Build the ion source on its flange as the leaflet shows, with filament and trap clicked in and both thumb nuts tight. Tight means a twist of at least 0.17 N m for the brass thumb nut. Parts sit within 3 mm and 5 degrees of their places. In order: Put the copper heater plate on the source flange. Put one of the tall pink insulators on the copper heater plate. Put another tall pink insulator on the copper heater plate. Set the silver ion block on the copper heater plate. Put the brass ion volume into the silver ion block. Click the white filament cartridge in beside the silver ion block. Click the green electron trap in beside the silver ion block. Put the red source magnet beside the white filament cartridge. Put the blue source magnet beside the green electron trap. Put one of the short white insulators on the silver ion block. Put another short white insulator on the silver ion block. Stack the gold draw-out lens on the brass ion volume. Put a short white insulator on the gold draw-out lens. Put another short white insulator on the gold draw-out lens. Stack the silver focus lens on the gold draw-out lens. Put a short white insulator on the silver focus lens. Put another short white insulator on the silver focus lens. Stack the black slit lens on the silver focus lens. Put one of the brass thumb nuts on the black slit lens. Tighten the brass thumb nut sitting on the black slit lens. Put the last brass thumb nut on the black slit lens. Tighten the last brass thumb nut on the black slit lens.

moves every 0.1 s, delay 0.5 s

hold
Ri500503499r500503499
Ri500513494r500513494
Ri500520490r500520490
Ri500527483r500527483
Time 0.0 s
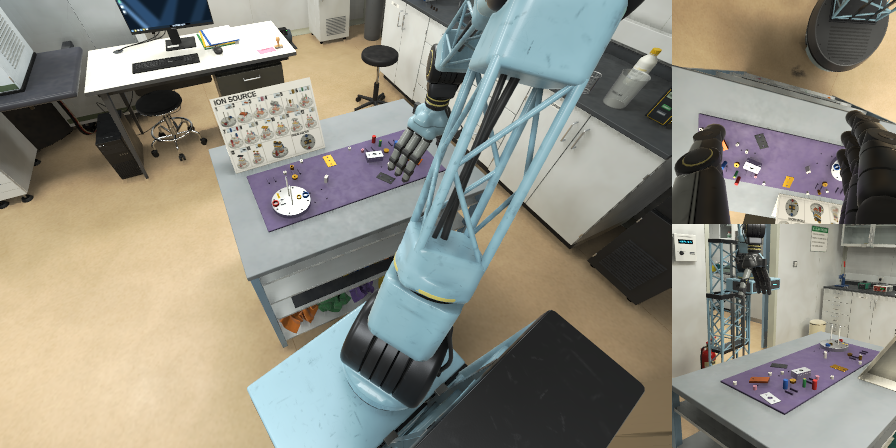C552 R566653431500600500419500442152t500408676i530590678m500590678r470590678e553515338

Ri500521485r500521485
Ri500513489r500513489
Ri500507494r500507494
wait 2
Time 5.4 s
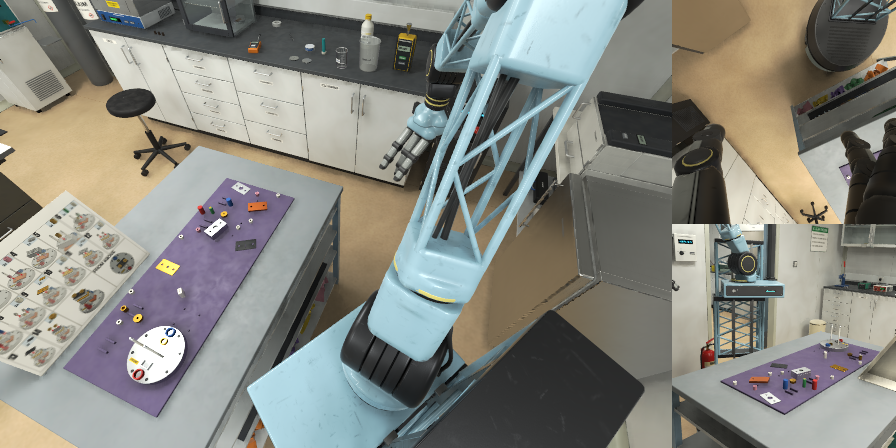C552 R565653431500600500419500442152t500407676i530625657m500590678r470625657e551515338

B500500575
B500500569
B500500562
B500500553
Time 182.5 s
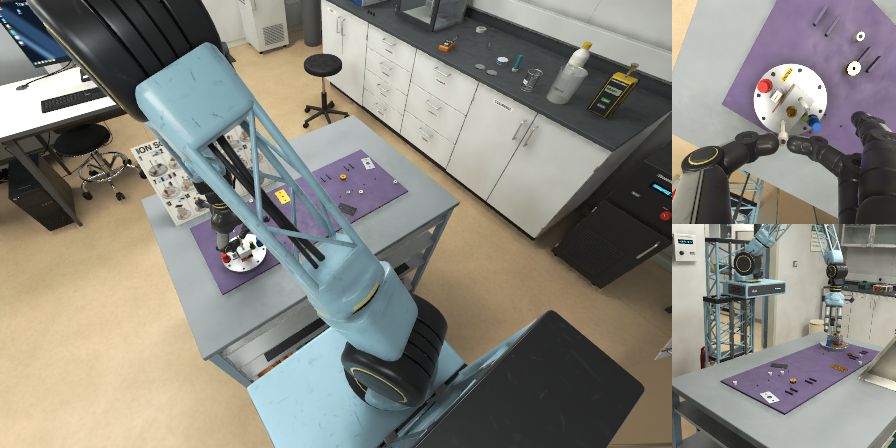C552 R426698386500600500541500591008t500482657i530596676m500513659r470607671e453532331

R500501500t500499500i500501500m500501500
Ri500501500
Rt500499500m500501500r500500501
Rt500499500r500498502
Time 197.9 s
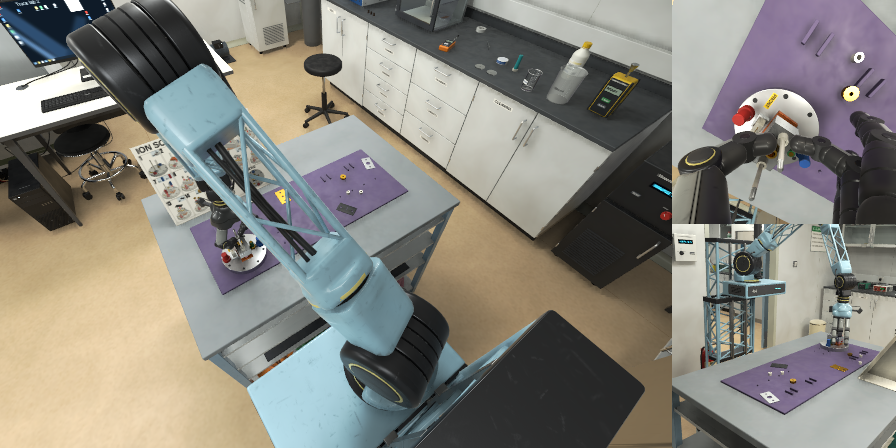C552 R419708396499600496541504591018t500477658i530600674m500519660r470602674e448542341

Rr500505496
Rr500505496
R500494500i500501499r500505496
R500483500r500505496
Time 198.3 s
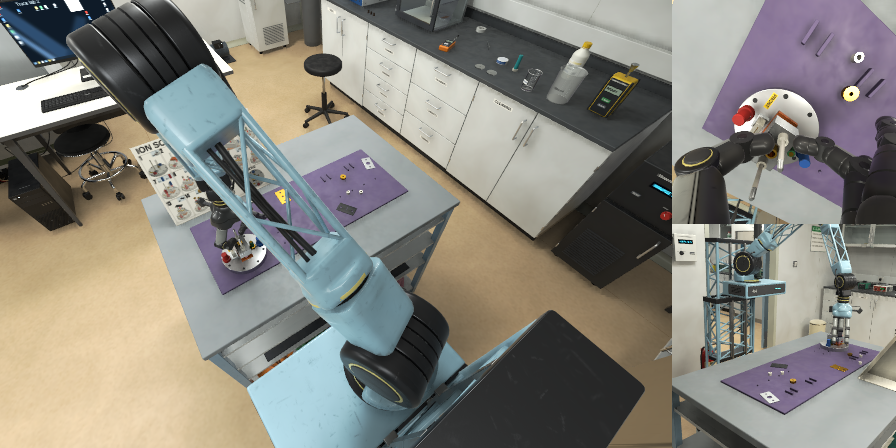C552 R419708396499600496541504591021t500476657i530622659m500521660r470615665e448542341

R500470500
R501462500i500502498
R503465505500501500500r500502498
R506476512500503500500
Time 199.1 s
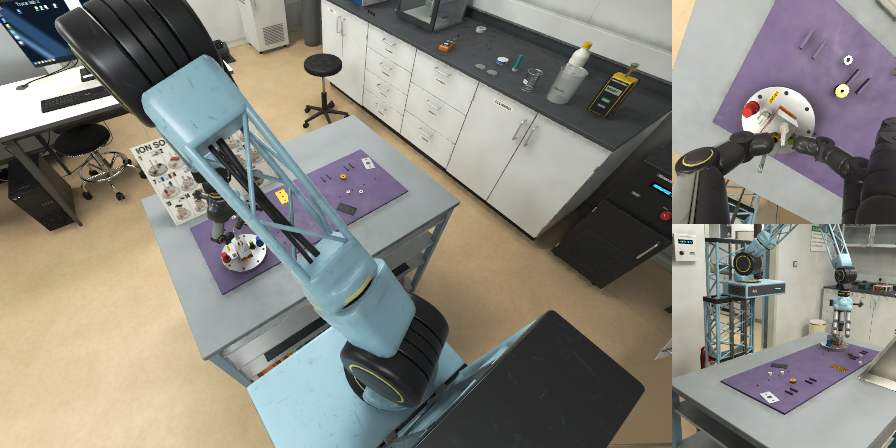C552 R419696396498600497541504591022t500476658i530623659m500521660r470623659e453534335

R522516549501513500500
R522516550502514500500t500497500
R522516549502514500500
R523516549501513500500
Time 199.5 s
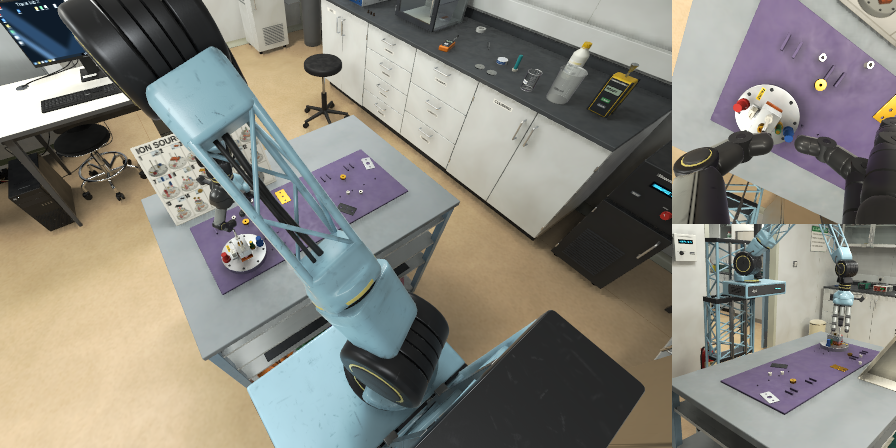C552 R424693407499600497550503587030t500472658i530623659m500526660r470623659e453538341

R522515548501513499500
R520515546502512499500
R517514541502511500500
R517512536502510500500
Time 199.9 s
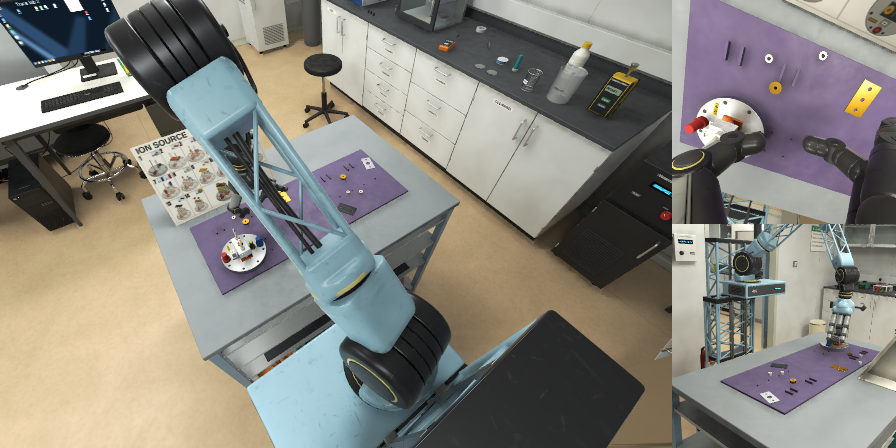C552 R433700427499600498565503576044t500465658i530623659m500533660r470622659e453547354

R515511531501509500500e500521517
R511511525501507500500
R507512517501505500500
R505512509
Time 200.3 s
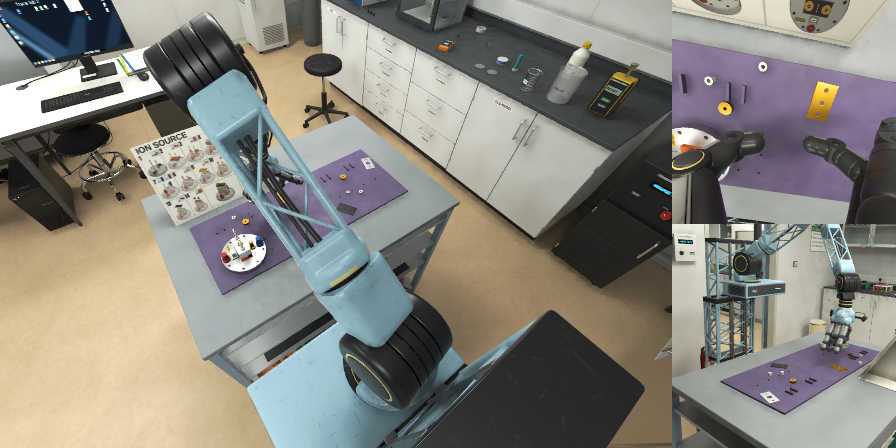C552 R443707448500600499579501562045t500465658i530623659m500533660r470622659e454558365

R502510504
R500505501
hold
hold
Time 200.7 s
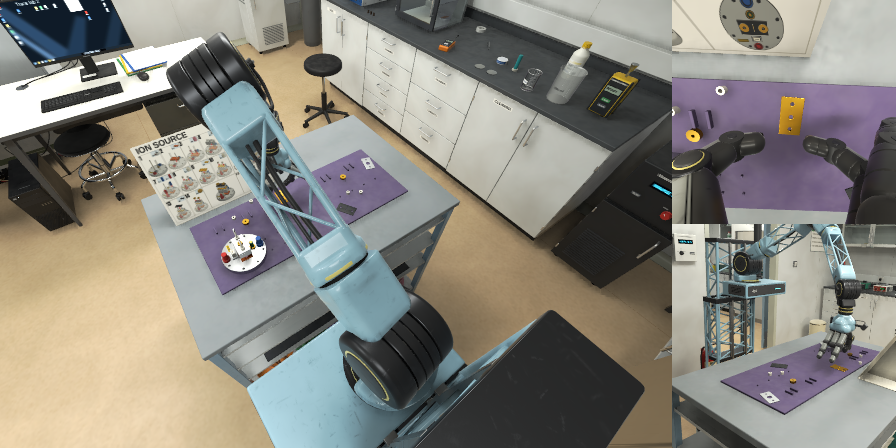C552 R447711458500600499584501554045t500465658i530623659m500533660r470622659e455566372

hold
hold
R501508499
R502517498
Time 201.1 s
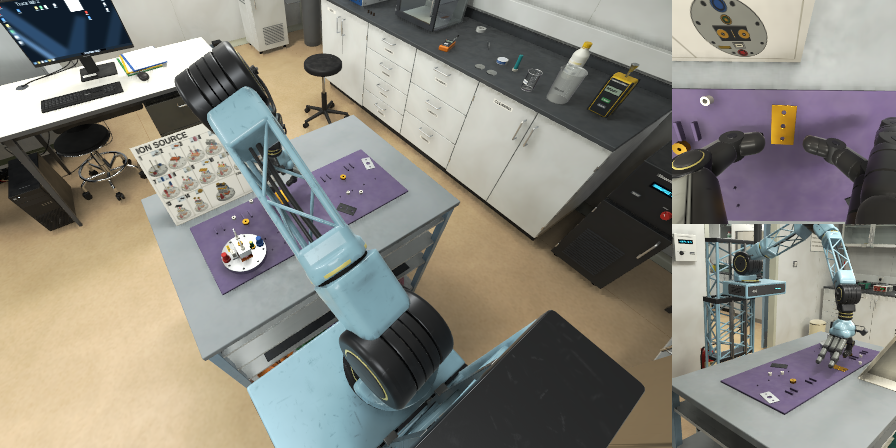C552 R448714459500600500585500553045t500465658i530623659m500533660r470622659e454568373

R502524497
R501523497
R500518498
R500513499
hold
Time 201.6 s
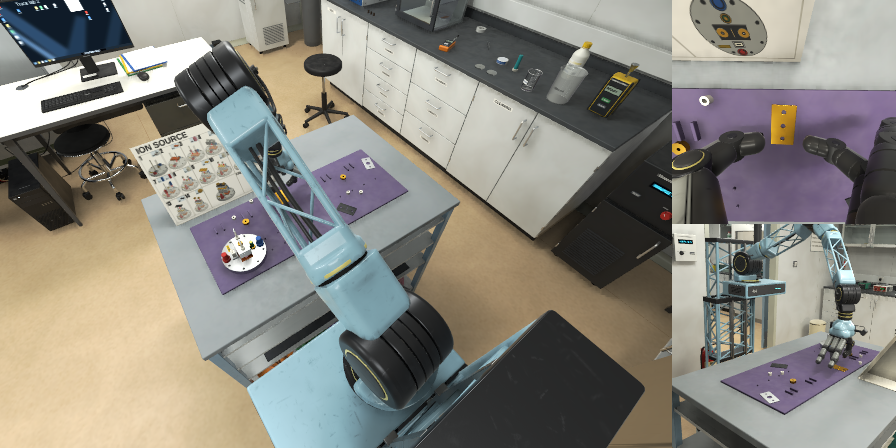C552 R448716459500600500585500553045t500465658i530623659m500533660r470622659e454569374

hold
Ri500501499m500497500r500502498
Rt500503500i500499501m500493498r500499501
Rt500506498i500495504m500488496r500495504
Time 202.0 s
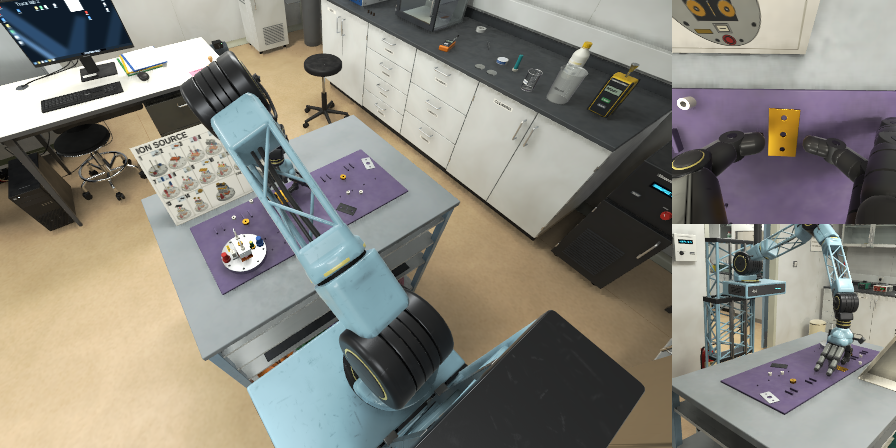C552 R449725458500600500585500553045t500465658i530623659m500533660r470622659e454574377

Rt500510497i500492506m500486495r500492506
Rt500509497i500491507m500489497r500491507
Rt500508498m500492499
R498502499t500506499i500492506m500494500r500492506
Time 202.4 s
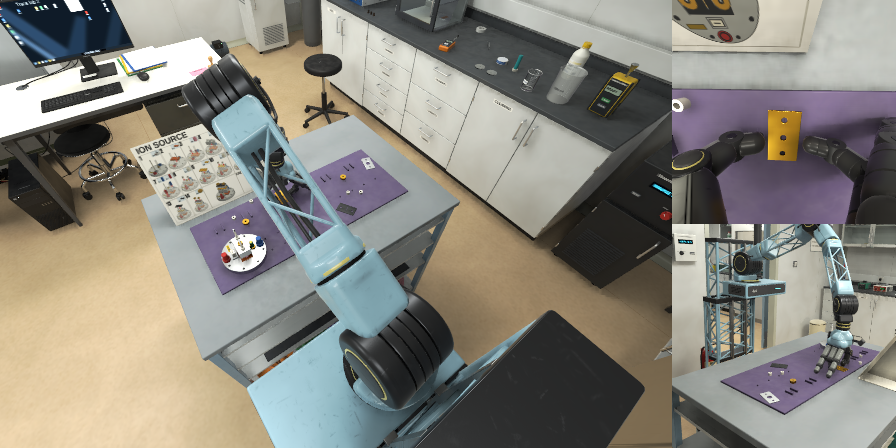C552 R449725458500600500585500553044t500465658i530622659m500532659r470622660e454574377

R498502499t500506499i500492506m500495500r500492506
Rt500506499m500494499
Rt500507499i500492506m500494499r500492506
Rt500506499m500494499r500492506
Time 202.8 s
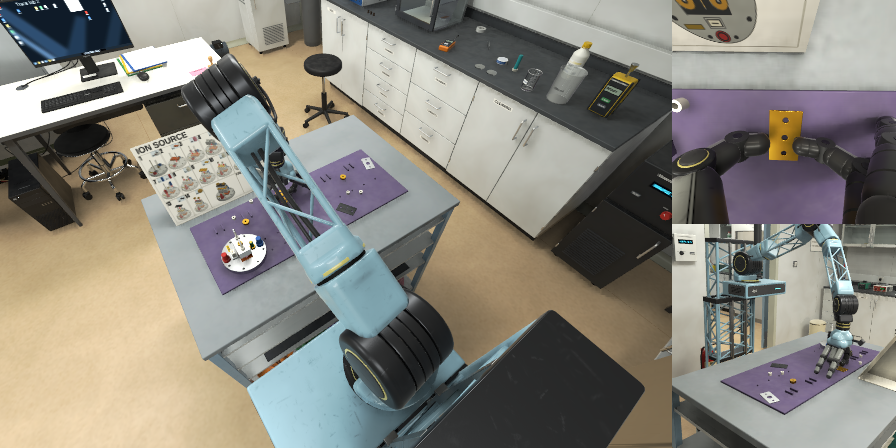C552 R449725458500600501585499553020t500474655i530618663m500517655r470618663e453574376

Rt500506499i500492506m500495499
Rt500506500m500495500
Rt500505500m500496500
Rt500501500i500496503m500500501r500496503
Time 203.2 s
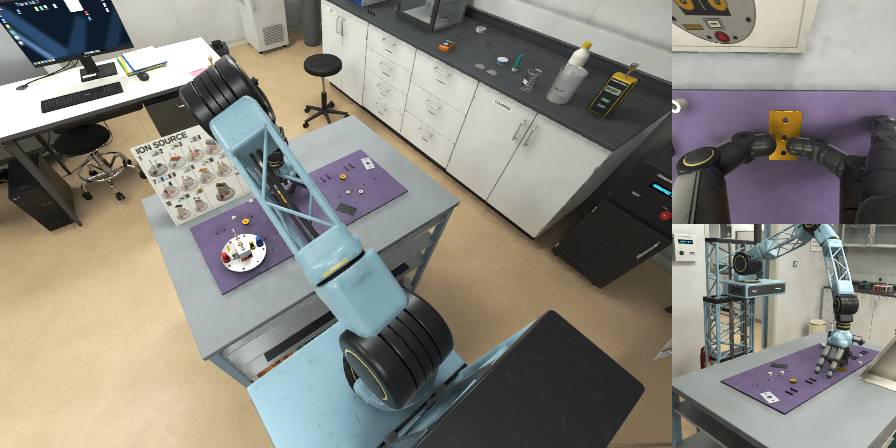C552 R449725458501600501585499552007t500481655i530616665m500511654r470616665e453574376

Rt500490503i500498501m500513503r500503498
Rt500481503i500507495m500523504r500504496
Rt500481502m500524504r500509492
R500503499t500482501i500508494r500510492
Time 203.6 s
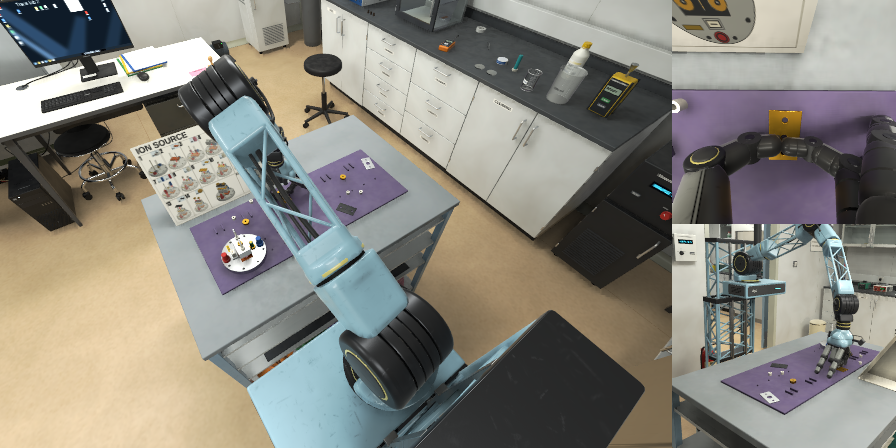C552 R449725459502600501585498552000t500487655i530614666m500506655r470614666e452574376

Rt500485501i500506495m500509501r500510491
Rt500494501i500505495m500508502r500506494
R501501500t500499501i500503497m500508503r500502498
R500496501t500502501m500508504
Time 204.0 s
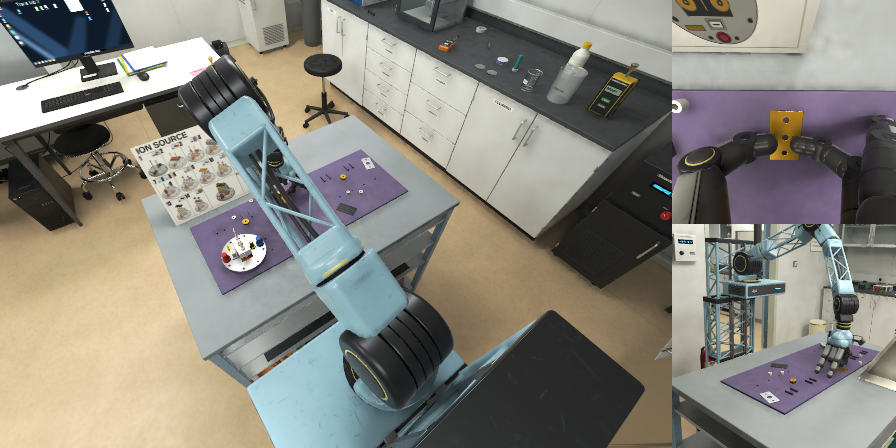C552 R449725458501600501585499552027t500475656i530618663m500525659r470617664e453574376

R500489501
R500481501m500500501r500499501
R501478499m500497499
R500480499
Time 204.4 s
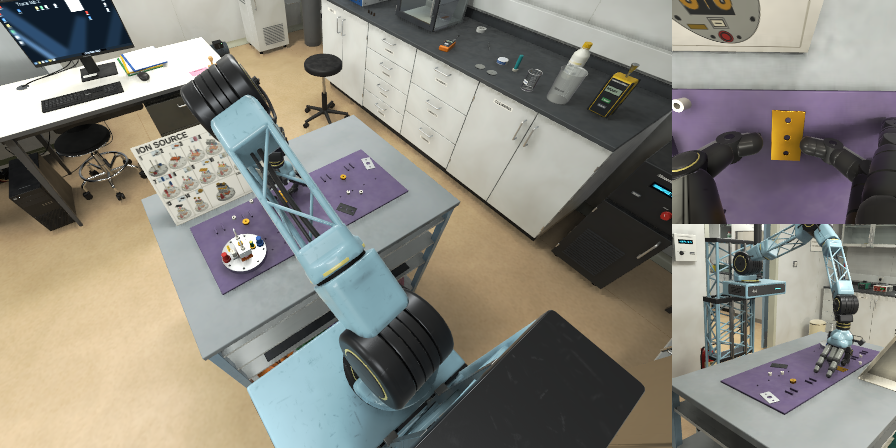C552 R449725458500600500585500553044t500463658i530624658m500531658r470625656e453574376

R499482500
R499489500
R499495500
hold
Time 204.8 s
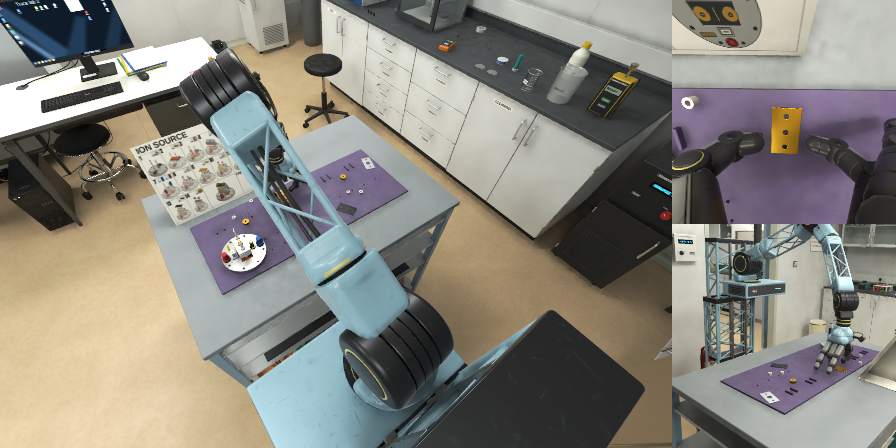C552 R449719458500600500585500553047t500464658i530625657m500535661r470625657e454570375

hold
hold
R501509501
R503518502
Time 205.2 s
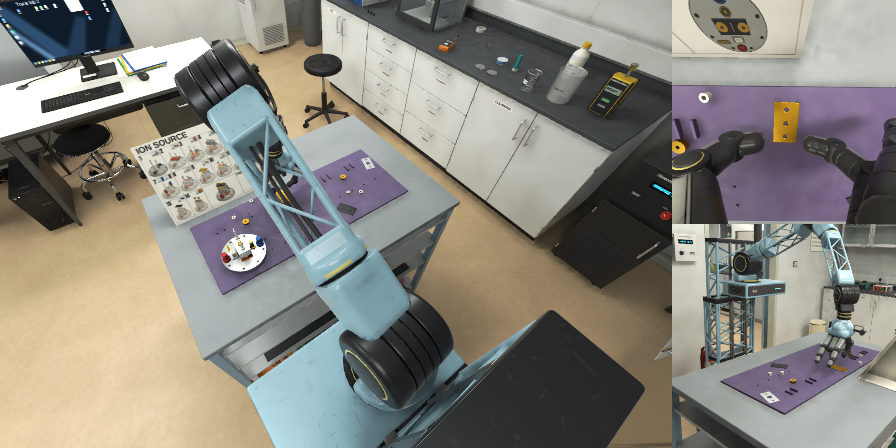C552 R449714458500600500585500553046t500464658i530625657m500534660r470625657e455567373

R503524502
R502523501
R501518500
R501513500
hold
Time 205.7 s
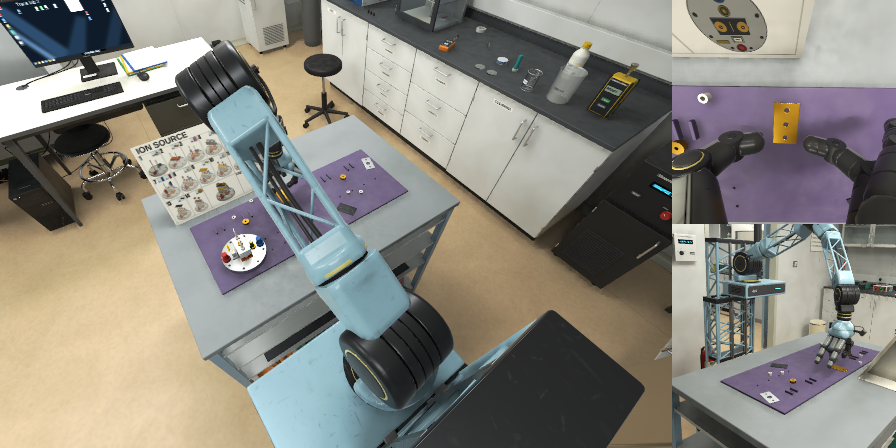C552 R449718458500600500585500553046t500464658i530625657m500534660r470625657e455569374

R500502500
Ri500499501m500497499r500499501
Rt500502500i500494505m500494499r500494505
Rt500505499i500493506m500490497r500493506
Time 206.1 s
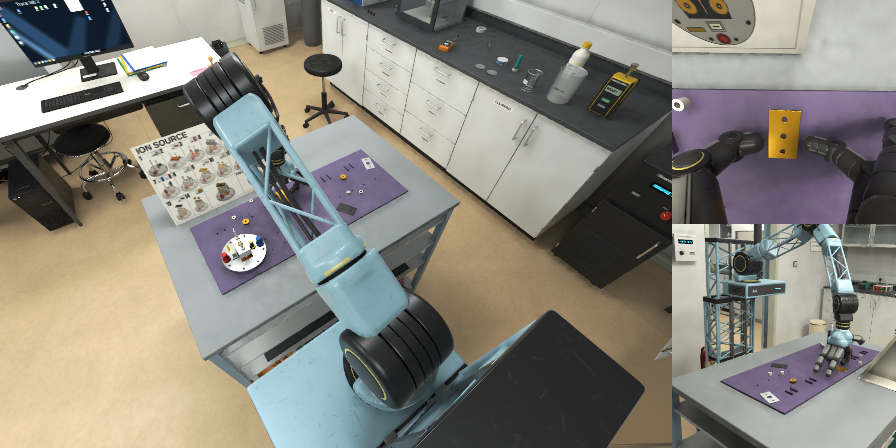C552 R450725459500600500585500553046t500464658i530625657m500533660r470625657e454574377

Rt500506499i500492506r500492506
Rt500499501i500504497m500505502r500504496
Rt500502501m500503503r500505496
Rt500500501m500501502
R499501499t500503500i500499501m500493499r500498502
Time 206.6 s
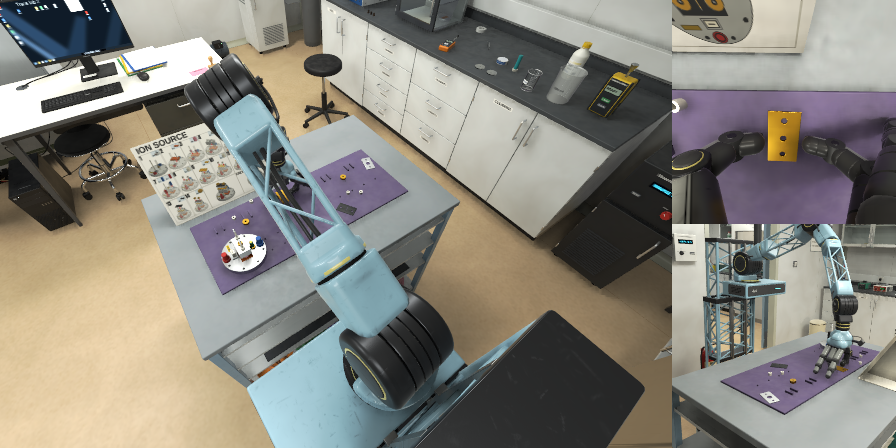C552 R449726459500600500585500553041t500465657i530622660m500529659r470621660e454574377

R499501499500499500500t500506498i500494505m500488496r500493506
Rt500508497i500491508m500486495r500492507
R500501500i500492507r500492506
Rt500509497i500492506m500487495r500492506
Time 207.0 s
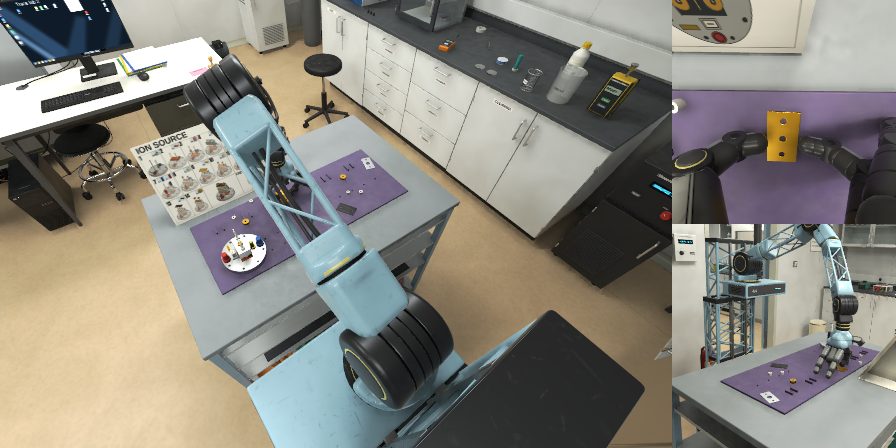C552 R449726459500600500585500553036t500469657i530624657m500529659r470625657e454574377

Ri500491507r500492506
Ri500491507r500492506
hold
Rr500492506
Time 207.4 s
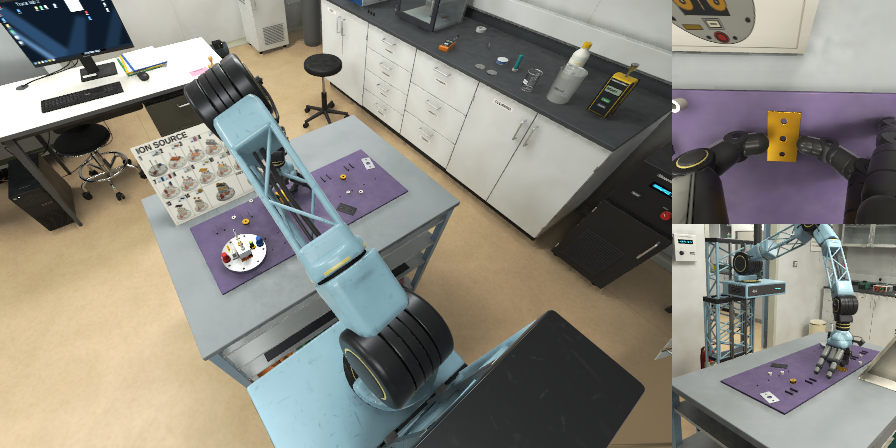C552 R449726459500600500585500553032t500470658i530620661m500525659r470620661e454574377

hold
hold
R498499499
R498493499
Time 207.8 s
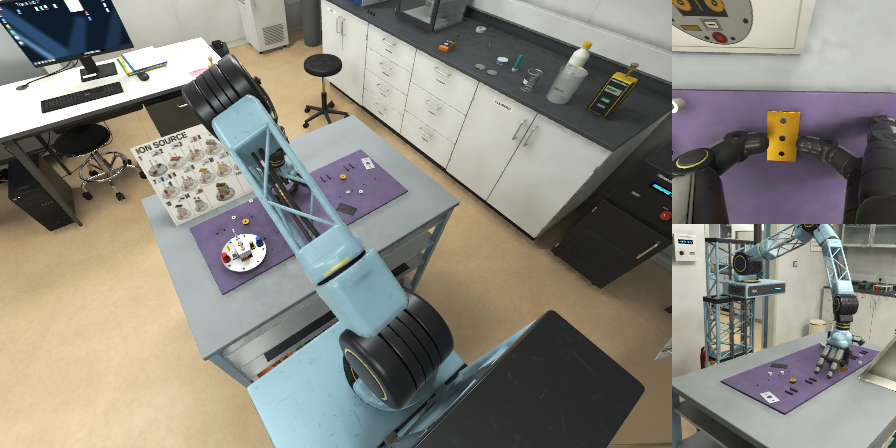C552 R450725459501600501585498553032t500470658i530616665m500525660r470616664e453574377

R498483498
R499473497
R498465490
R493463479
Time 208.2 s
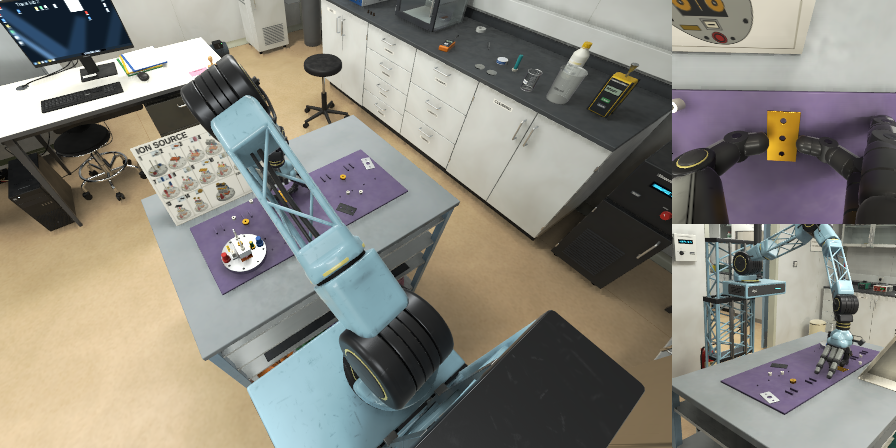C552 R450725459501600501585498553032t500470658i530615665m500525660r470615665e453574376

R486470464
R482477454
R480483449e487473462
R481483449
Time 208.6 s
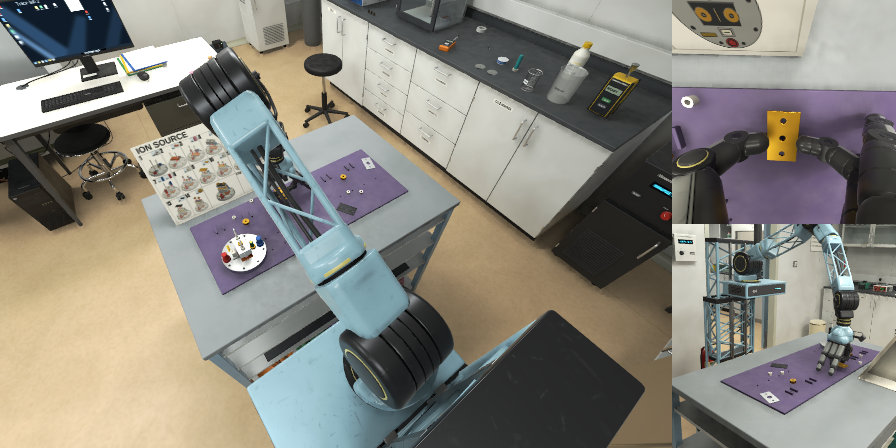C552 R449718458500600501585500553031t500470658i530609670m500525660r470609670e455567373

R481483449
R481483449499501500500
R480483449
R480483449
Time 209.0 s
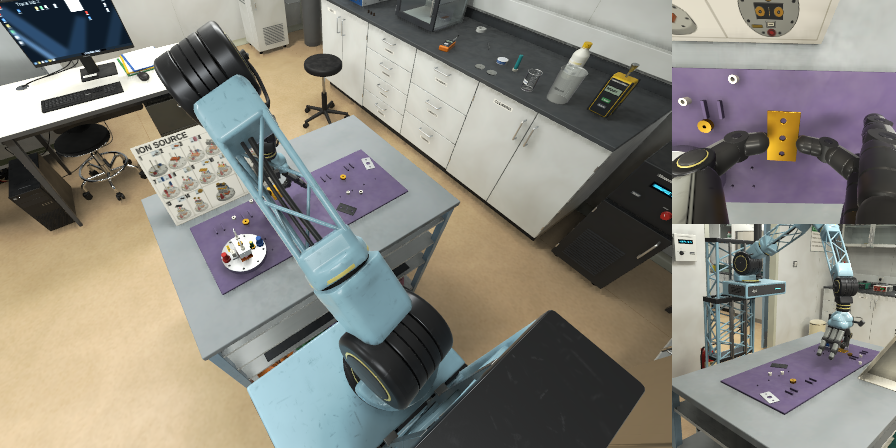C552 R443706443499600501585500553031t500470658i530609670m500525660r470609670e452554360

R481484452
R482485455
R485487459
R487488464
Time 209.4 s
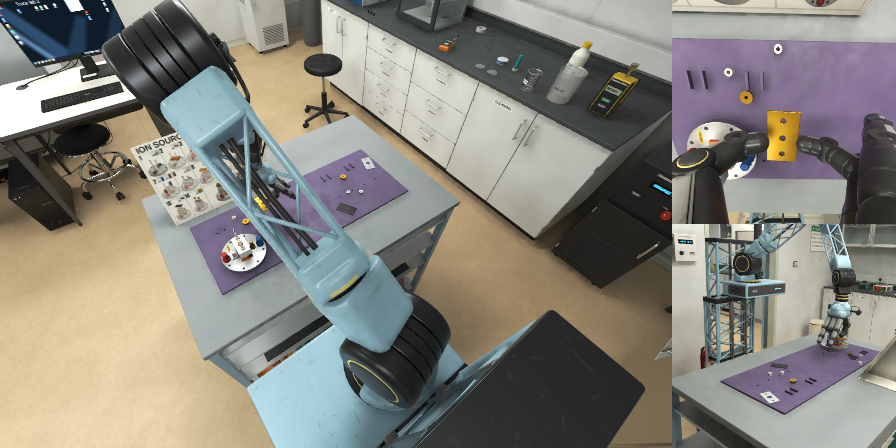C552 R435699423499600501585500553031t500470658i530609670m500525660r470609670e449543344

R489491471
R490494476
R493501484
R496506491
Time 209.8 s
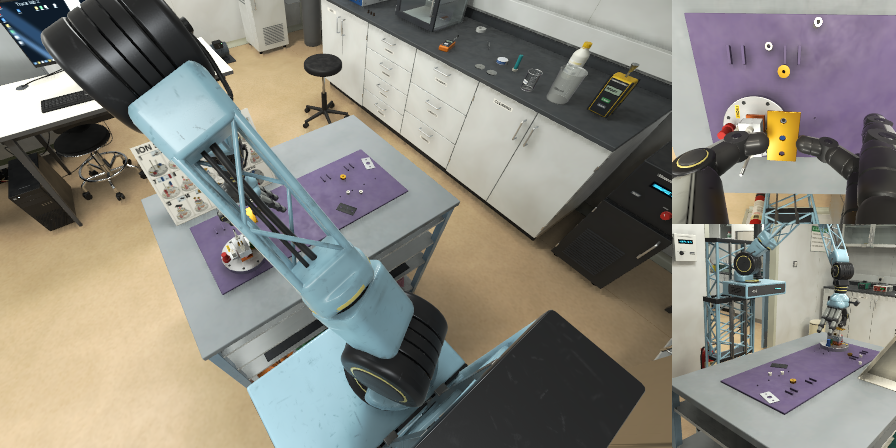C552 R428693404499600501585500552031t500470658i530609670m500525660r470609670e449535330

R499507497
hold
R501500500
hold
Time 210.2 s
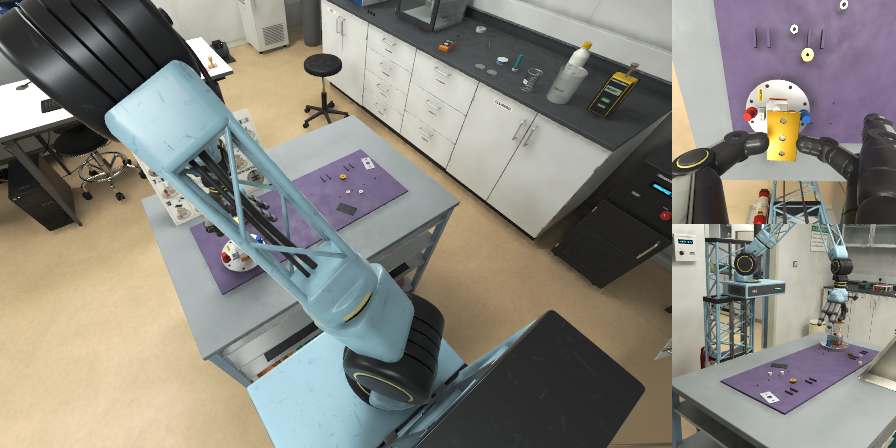C552 R423690392499600500585500553031t500470658i530609670m500525660r470609670e449532322

hold
hold
hold
hold
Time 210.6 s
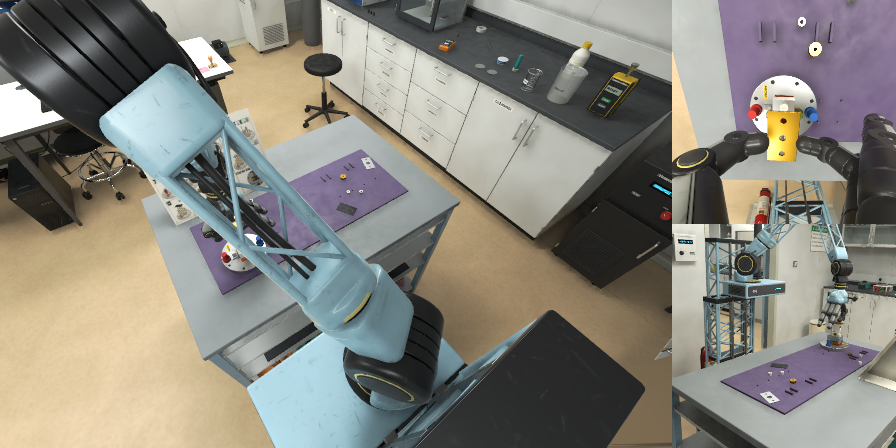C552 R423692391500600500585500553031t500470658i530609670m500525660r470609670e448533323

hold
R500504500
R500510500
R500513500
R500511500
R500507499
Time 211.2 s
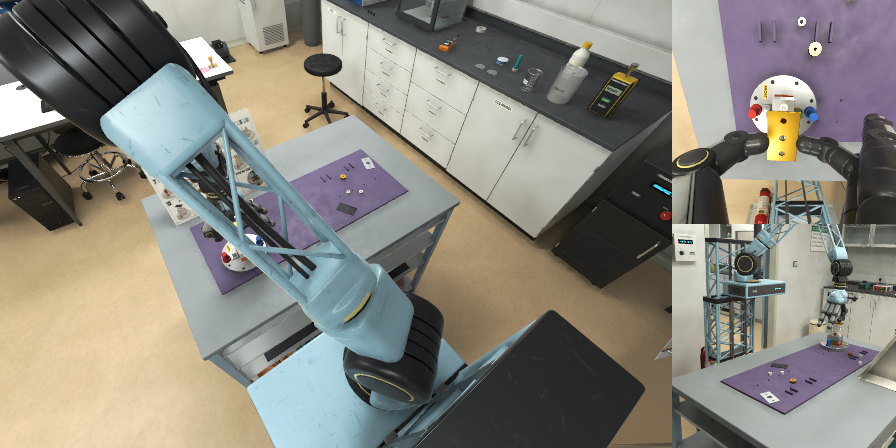C552 R423692391500600500585500553031t500470658i530609670m500525660r470609670e448533323

R500504499
hold
R501501500
hold
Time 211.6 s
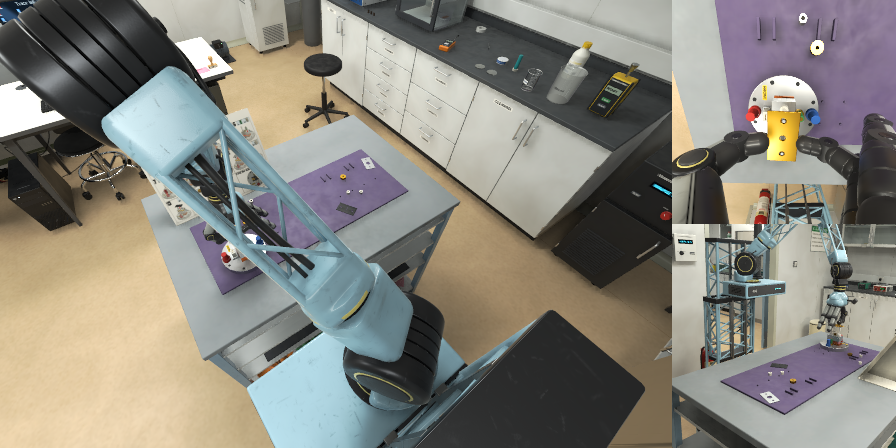C552 R423696391500600500585500553031t500470658i530609670m500525660r470609670e447535325

hold
R500500501
hold
R500501500
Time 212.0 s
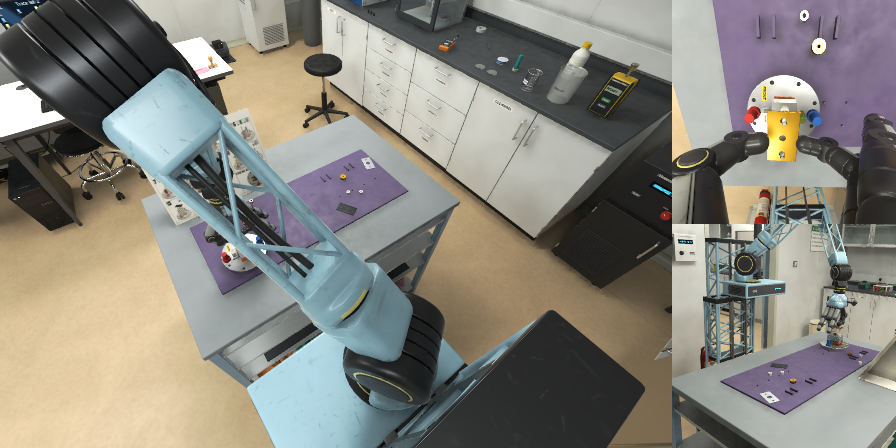C552 R423697391500600500585500553031t500470658i530609670m500525660r470609670e446535325

hold
hold
hold
hold
hold
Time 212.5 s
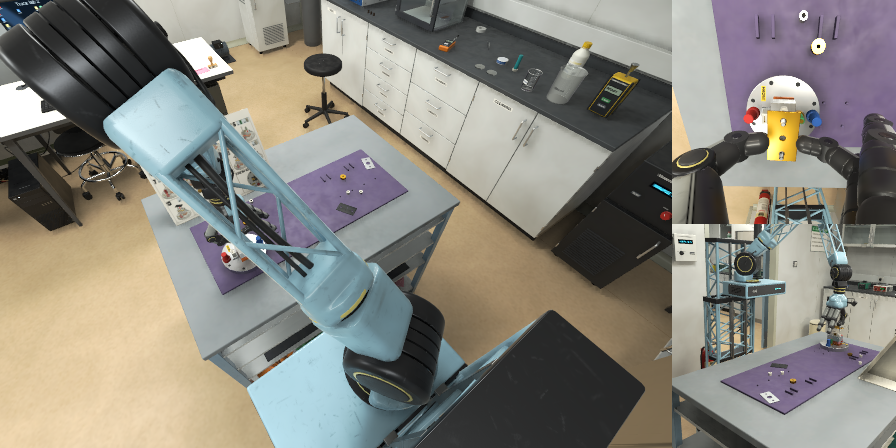C552 R423698391500600500585500553031t500470658i530609670m500525660r470609670e446536326

hold
R500509500500500501500
R500518500500501502500
R501520501
R501514501t500507496m500491496
R501506500500500501500t500502499m500497499
R500501500t500499500m500501500
hold
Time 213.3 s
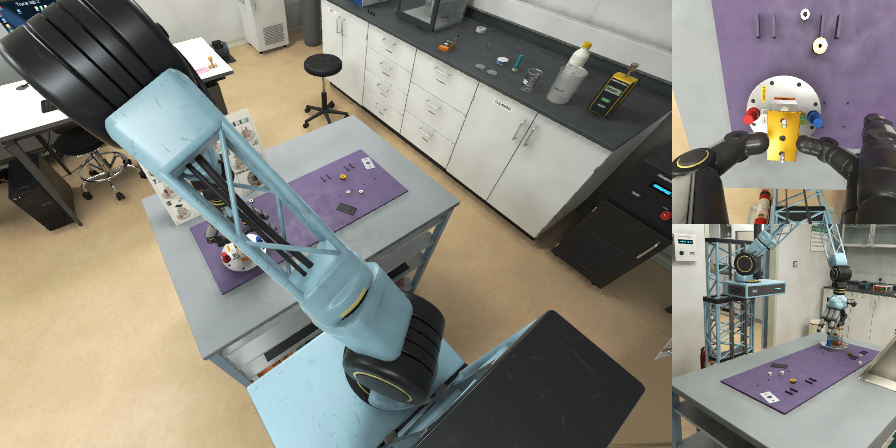C552 R422701391498600500585501552031t500470658i530609670m500525660r470609670e445537328

Rt500498500
Rt500497500i500504497m500503500r500504497
Rt500498500i500508494m500504500r500509493
Ri500508494r500512491
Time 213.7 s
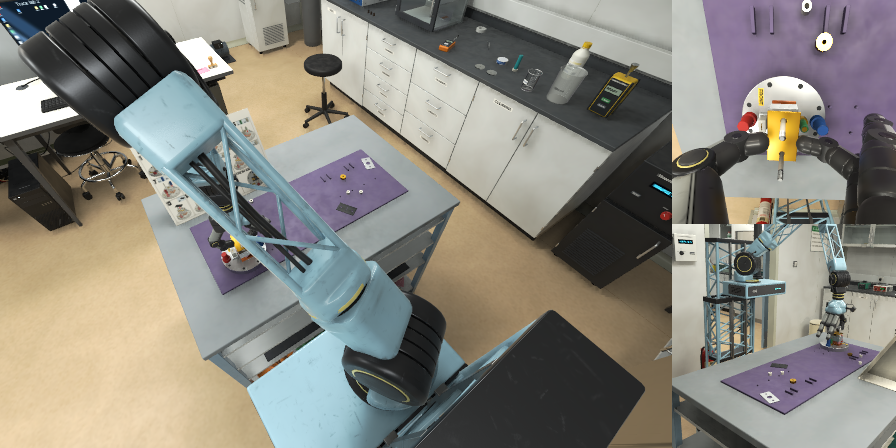C552 R423705391497600500585502552032t500470658i530609670m500525660r470609670e445539331

Ri500509493r500510492
Ri500508493m500501500r500507494
Ri500507494r500505496
hold
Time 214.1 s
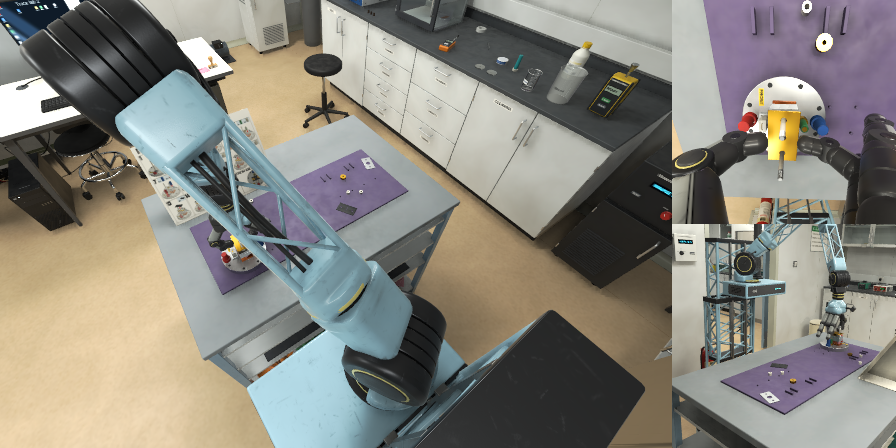C552 R423705391497600500585502552036t500468658i530612667m500528660r470612667e445539331

Ri500504496
Ri500502498
Ri500502498r500502498
hold
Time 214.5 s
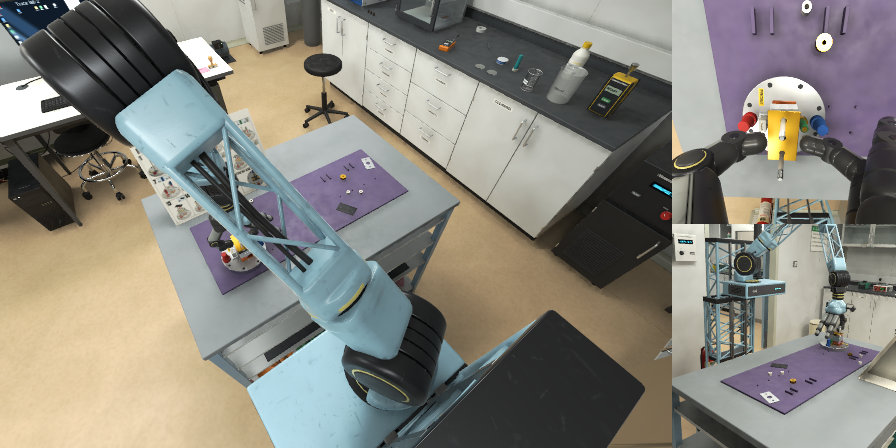C552 R423705391497600500585502552039t500467658i530621661m500530660r470623658e445539331

R500493500
R500481500
R505475503
R513477508500499500500
R524487517t500504499i500502498m500497500r500502498
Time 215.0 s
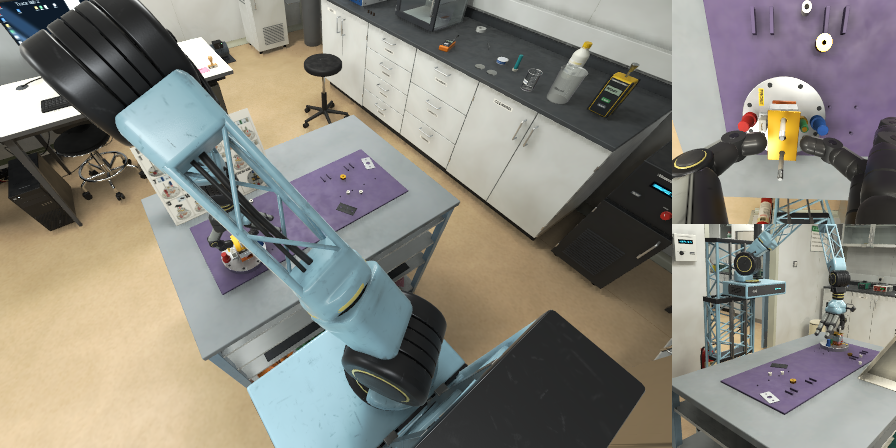C552 R423705391497600500585503552039t500467658i530622659m500530660r470623659e445539331

R535498526500498499500t500506499m500495500
R544505531500498499500t500505500
R547508534500497500500t500504500m500495500
R549507535500498500500e517505533
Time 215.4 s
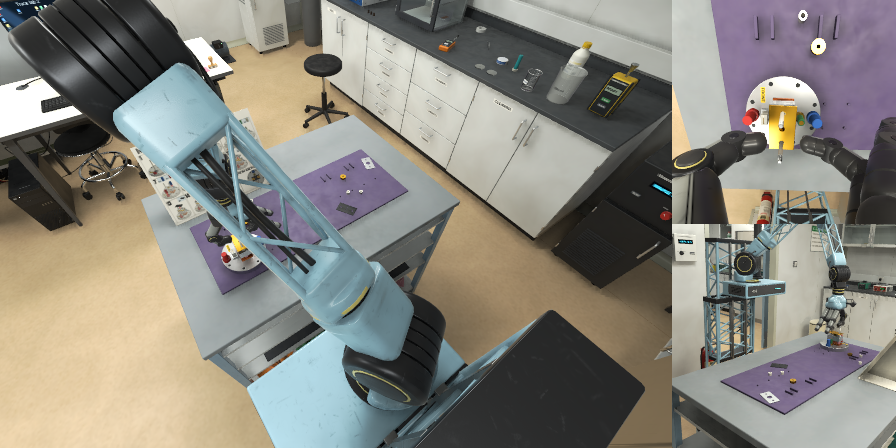C552 R425697392497600500585503552039t500467658i530623659m500530660r470623659e449534328

R549507535500498500500t500503500
R549508534500498499500t500500499m500498499r500502498
R550508535500498499500t500502498i500500499m500494497r500499500
R550507535500498499500t500501500i500503497m500500501r500503497
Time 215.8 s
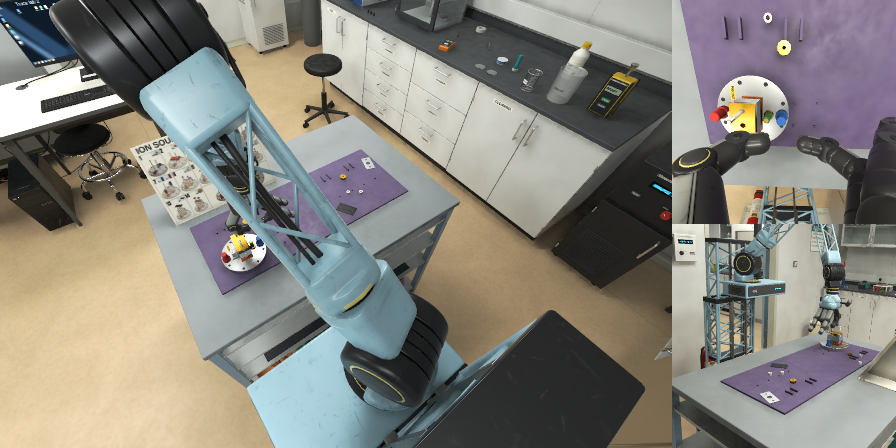C552 R441698403498600500584502555029t500472658i530622660m500525660r470622659e456534338

R549507535501498500500t500502500i500503497m500498500r500503497
R549508534501498500500t500501501m500503502
R549507535500498500500i500505496r500505496
R549507535500498499500
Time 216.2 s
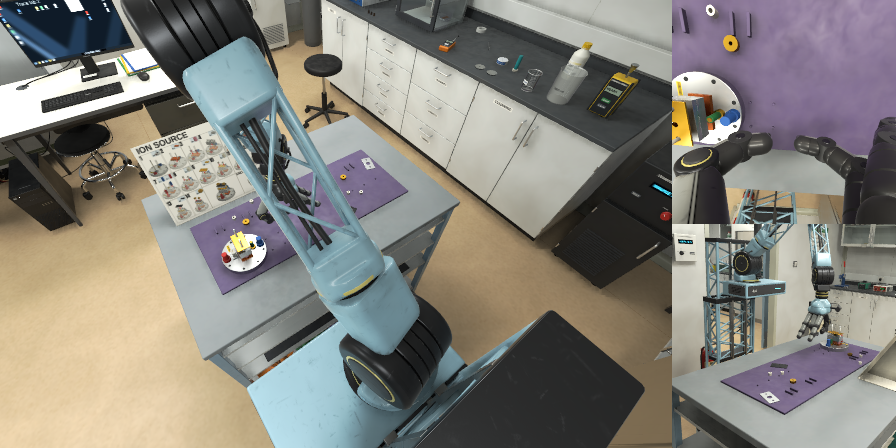C552 R461701417498600499582502557023t500474657i530621660m500521659r470620661e464537351

R549508534500498499500i500505496m500501500
R549507534501498499500i500502498r500504496
R549507535501498500500
R548507534501498500500i500501499
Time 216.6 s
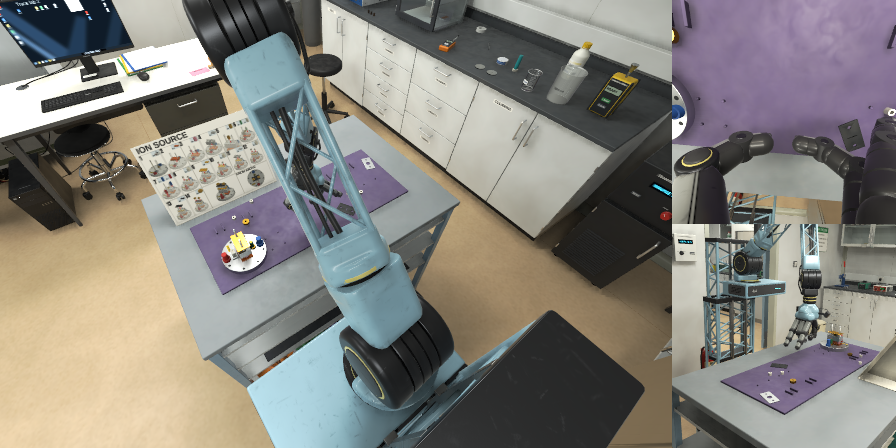C552 R481704431498600499580502560023t500475658i530621661m500521660r470620662e474541364

R546508532501498500500r500504496
R542506530501498499500
R538505527500498499500
R532505523
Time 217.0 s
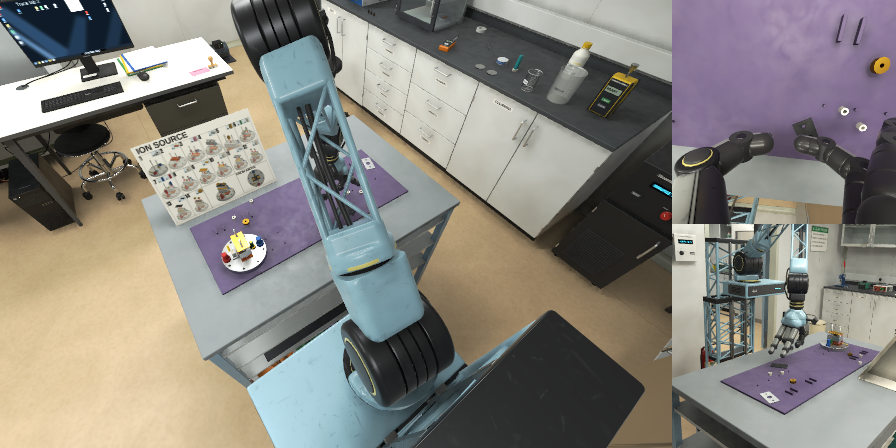C552 R501707445499600499578501562023t500475658i530623659m500522660r470622659e485547376

R527507519501499500500
R520508514
R511511508
R503510503e499509505
